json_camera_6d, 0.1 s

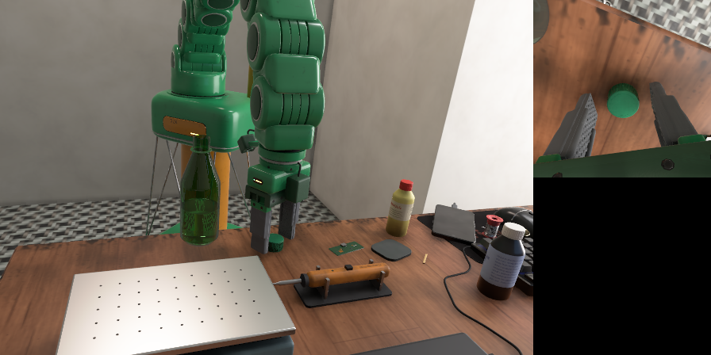R 11 94 626, -8 93 36, 66 -22 72, 56. Camera 330, 8 -93 -36
{"arm": {"position": [0.011, 0.094, 0.626], "rotation": [-0.748, -0.293, 0.596, 0.660, -0.223, 0.718], "gripper": 0.056}}

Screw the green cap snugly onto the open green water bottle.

{"arm": {"position": [0.012, 0.098, 0.627], "rotation": [-0.748, -0.292, 0.596, 0.659, -0.223, 0.718], "gripper": 0.016}}
